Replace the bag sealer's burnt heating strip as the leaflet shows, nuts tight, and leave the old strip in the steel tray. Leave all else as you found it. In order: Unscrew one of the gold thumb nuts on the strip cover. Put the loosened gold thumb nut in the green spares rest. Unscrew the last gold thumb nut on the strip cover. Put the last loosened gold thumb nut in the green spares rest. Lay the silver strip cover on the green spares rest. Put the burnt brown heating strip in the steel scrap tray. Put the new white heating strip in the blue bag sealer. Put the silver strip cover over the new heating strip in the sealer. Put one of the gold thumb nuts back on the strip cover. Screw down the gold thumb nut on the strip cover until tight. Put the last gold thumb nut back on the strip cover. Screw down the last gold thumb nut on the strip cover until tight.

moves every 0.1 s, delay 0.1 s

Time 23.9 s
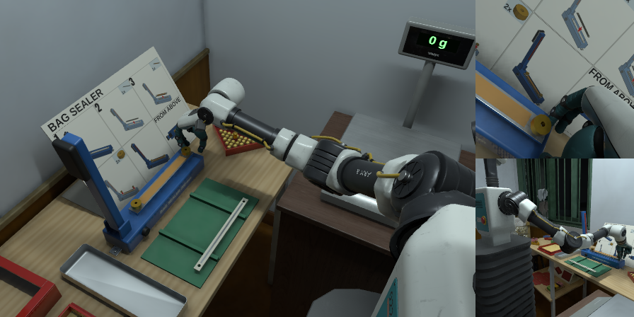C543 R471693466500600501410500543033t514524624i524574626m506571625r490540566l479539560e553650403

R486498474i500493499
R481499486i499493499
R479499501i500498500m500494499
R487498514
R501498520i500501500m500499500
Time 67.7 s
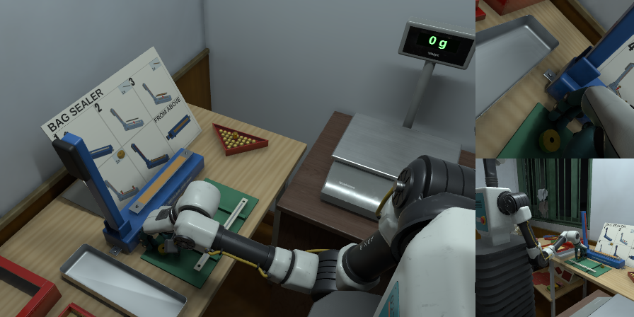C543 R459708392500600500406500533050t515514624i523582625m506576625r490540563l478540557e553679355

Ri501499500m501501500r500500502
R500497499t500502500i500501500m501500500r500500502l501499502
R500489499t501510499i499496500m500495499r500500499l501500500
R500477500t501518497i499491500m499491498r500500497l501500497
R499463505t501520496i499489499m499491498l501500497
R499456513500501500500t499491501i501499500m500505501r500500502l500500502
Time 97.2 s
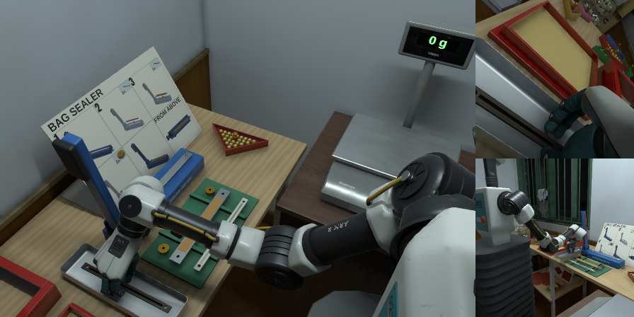C543 R440708368488599500454495412017t514531624i523563625m506563626r490543556l478541551e526667360

R501488500t500496501
R502477500500502500500
R508467503500507500500t501500500m500501500r500499501l500499501
R515465507499512499500t501502500r500499502l500499504
R521472512499517498500i501500500r500498506l500499503
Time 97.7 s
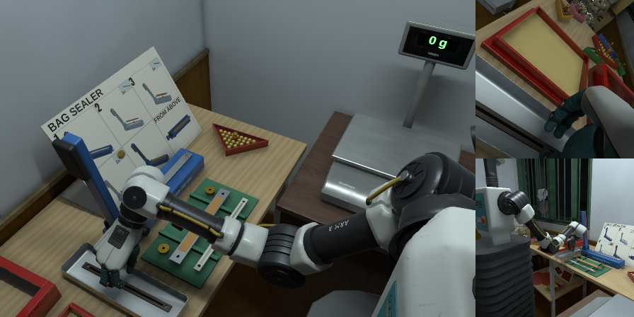C543 R442699370488599501448495414021t515528625i523563625m506563626r490543556l478541552e528667361

R524481514499519497500t500502500r500499503l501499506
R525487514499521497500r500499506l501499504
R524488514498521497500r500499505l501499504
R524489514498520497500
R525490514499520497500r500500502
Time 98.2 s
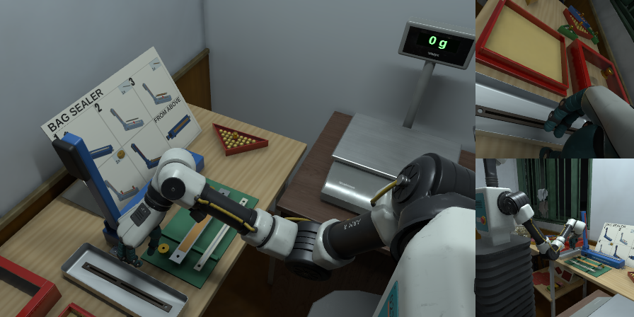C543 R454691377493600501423496437018t515530625i524563625m506564626r490540565l479539559e541672367

R525491514499521497500
R525493514499521498500
R525495515499521498500
R525497515499520499500
R525498515500520499500
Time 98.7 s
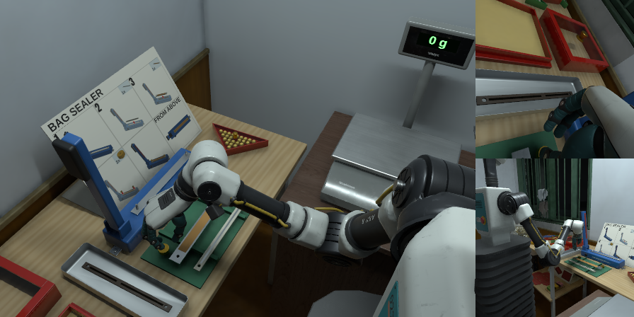C543 R466688385497600501405498468018t515530625i524563625m506564626r490540566l479539560e557673375

R525500515500520499500
R524503515500521500500
R525505516500521500500
R525507516500520500500
R525508516500520501500
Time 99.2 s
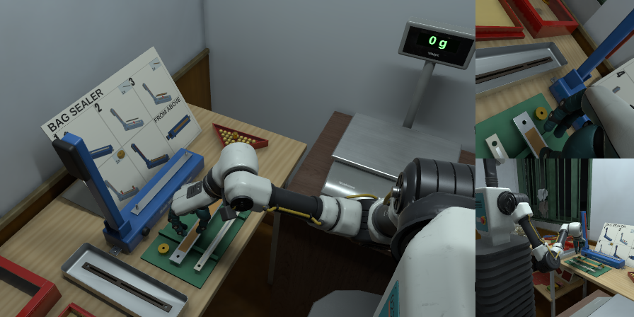C543 R479690394498600501400498503018t515530625i524563625m506564626r490540566l479539560e576670382

R524509516500521501500
R524510516500521501500
R524510516501520501500
R522509514501518501500
R517507511500514500500
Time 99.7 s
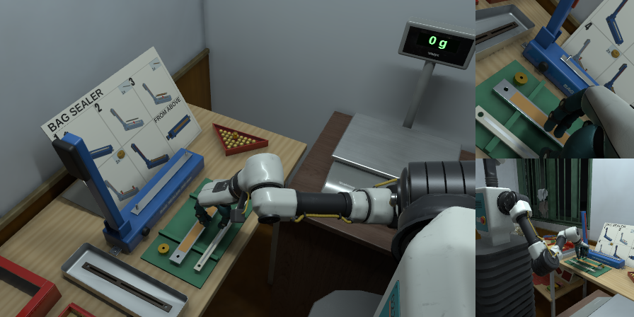C543 R491695402496600502407496537018t515530625i524563625m506564626r490540566l479539560e593663388

R511504507500510500500
R505502503
R501500500501502500500
hold
hold
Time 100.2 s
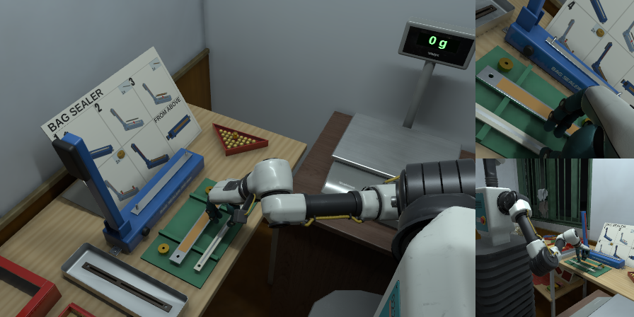C543 R495697405496600502412495548018t515530625i524563625m506564626r490540566l479539560e599659390

hold
hold
hold
R498500499
hold
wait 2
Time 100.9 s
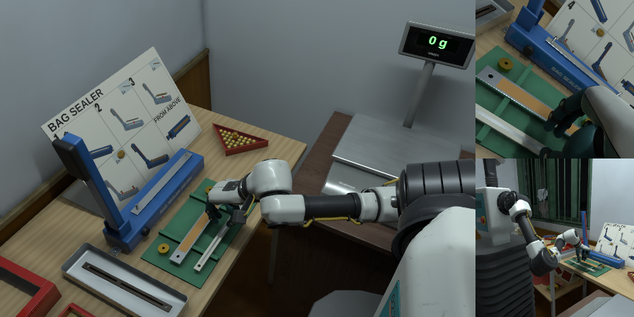C543 R495697405496600503412495548018t515530625i524563625m506564626r490540566l479539560e598660389

R499506498t500494500i500506500m500505500
R498514498
R498518498499500500500
R499516499
R499514499
R500512499
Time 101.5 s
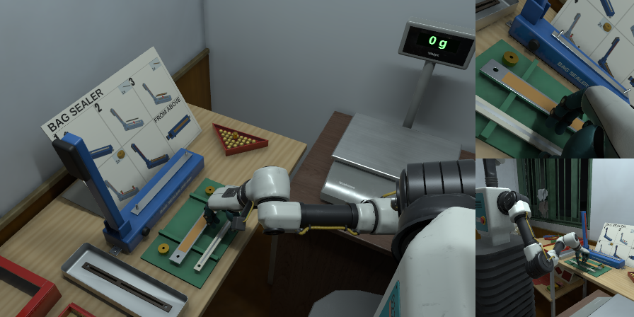C543 R495703405496600502412496548029t515525625i524569625m506569626r490540566l479539560e597665383

R499507498
hold
hold
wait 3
R499498500
hold
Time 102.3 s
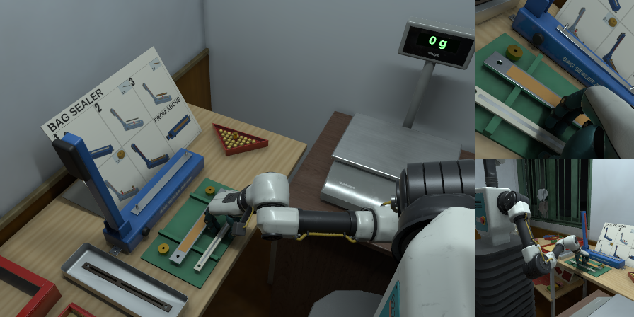C543 R495707405496600502412496548030t515524625i524569625m506569626r490540566l479539560e597667380

hold
hold
Rt500506500i500495500m500494500
hold
Rt500506500i500495500m500494500
Rt500505500i500495500m500494500
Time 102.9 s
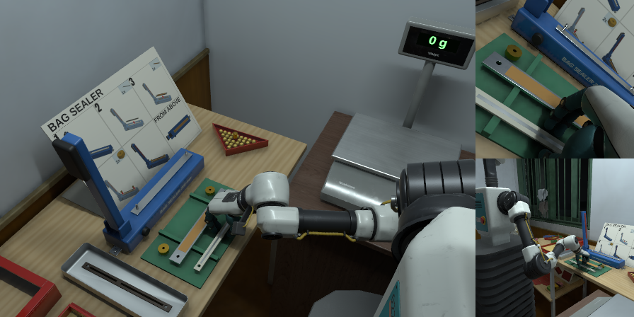C543 R495706405496600502412496548021t515529625i524565625m506564626r490540566l479539560e597667380

Rt500505500i500495500m500494500
Rt500503500i500494500m500497500
Rt500500499i500494500m500500499
Rt500507498i499498499m500496498
Rt501514496i498496498m500493497r500500498l500501498
